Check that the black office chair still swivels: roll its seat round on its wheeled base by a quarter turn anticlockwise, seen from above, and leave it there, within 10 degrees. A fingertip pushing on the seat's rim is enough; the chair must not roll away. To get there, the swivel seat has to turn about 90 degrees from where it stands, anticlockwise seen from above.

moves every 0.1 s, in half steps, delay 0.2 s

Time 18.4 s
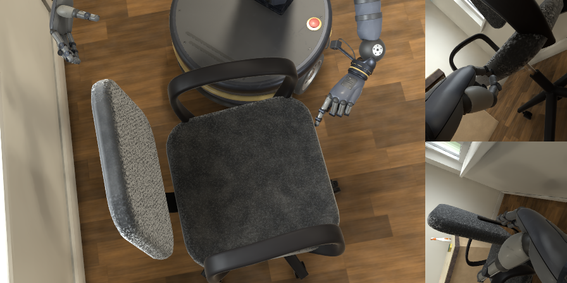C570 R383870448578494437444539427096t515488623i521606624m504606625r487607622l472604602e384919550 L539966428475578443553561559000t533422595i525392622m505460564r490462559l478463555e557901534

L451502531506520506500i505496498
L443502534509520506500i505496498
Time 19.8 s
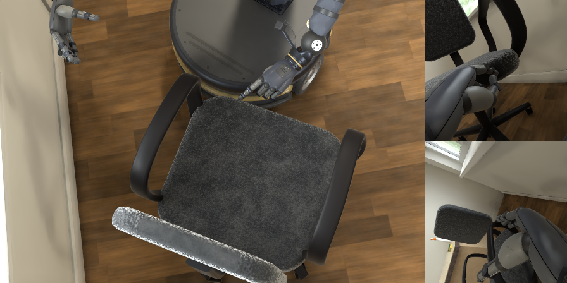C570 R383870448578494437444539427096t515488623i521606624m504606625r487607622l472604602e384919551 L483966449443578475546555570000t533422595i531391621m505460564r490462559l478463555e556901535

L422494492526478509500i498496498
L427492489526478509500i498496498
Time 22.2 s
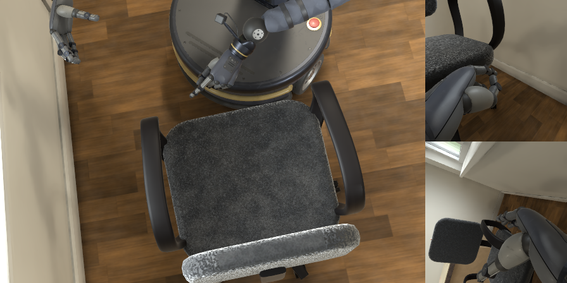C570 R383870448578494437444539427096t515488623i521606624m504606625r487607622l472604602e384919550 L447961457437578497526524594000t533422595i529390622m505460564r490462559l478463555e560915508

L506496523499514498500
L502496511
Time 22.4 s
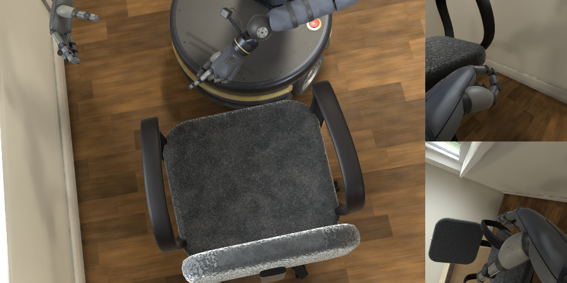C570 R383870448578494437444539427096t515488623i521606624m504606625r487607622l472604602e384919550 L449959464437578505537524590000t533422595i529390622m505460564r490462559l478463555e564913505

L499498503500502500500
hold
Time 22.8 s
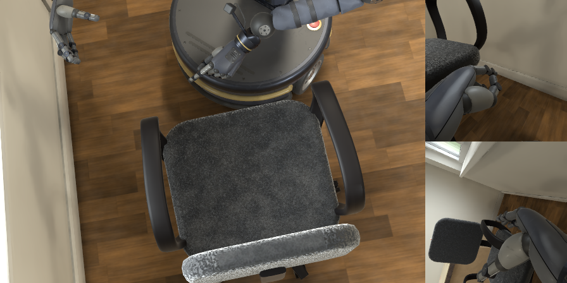C570 R383870448578494437444539427096t515488623i521606624m504606625r487607622l472604602e384919551 L449958467438578508543524587000t533422595i529390622m505460564r490462559l478463555e566912502

hold
hold
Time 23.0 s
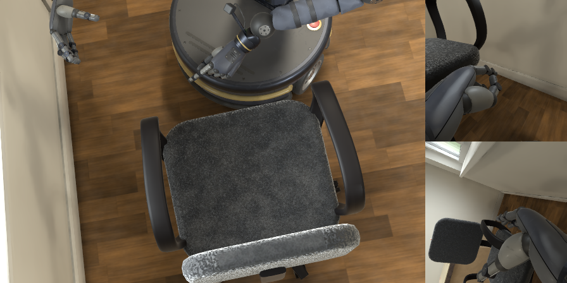C570 R383870448578494437444539427096t515488623i521606624m504606625r487607622l472604602e384919551 L449959467438578508543524587000t533422595i529390622m505460564r490462559l478463555e566912502

hold
hold
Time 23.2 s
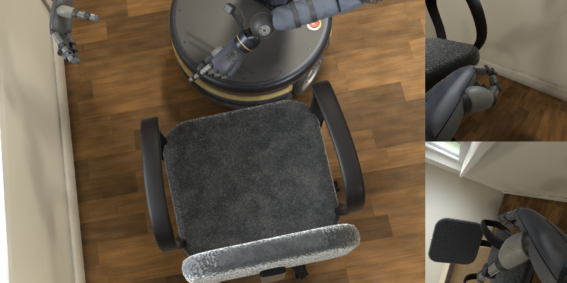C570 R383870448578494437444539427096t515488623i521606624m504606625r487607622l472604602e384919550 L449959467438578508542524587000t533422595i529390622m505460564r490462559l478463555e566912502

hold
hold
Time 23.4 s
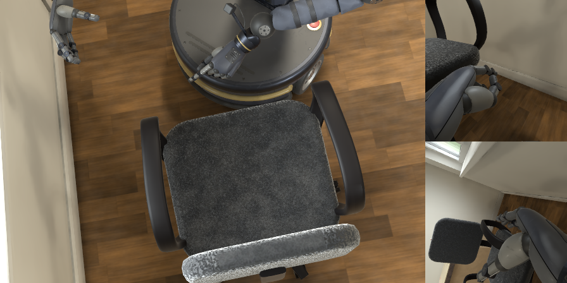C570 R383870448578494437444539427096t515488623i521606624m504606625r487607622l472604602e384919550 L449959467438578508542524587000t533422595i529390622m505460564r490462559l478463555e566912502

done
